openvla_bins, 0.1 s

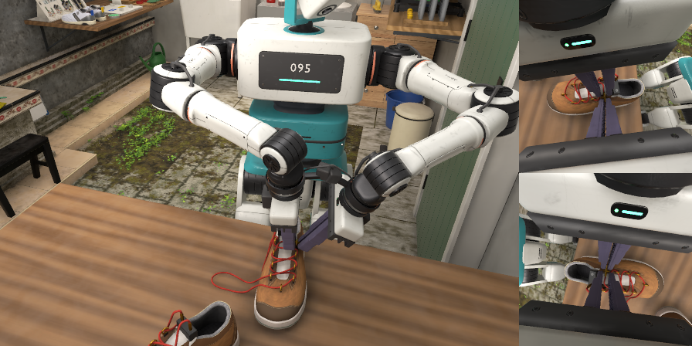R 63 141 862, 9 68 72, -14 73 -67, 14. L 98 148 863, -45 57 69, 13 -72 68, 4. Base. Camera 695, 1 -84 -54

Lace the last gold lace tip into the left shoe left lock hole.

128 128 128 128 128 128 37 128 128 128 128 128 128 0 128 128 128
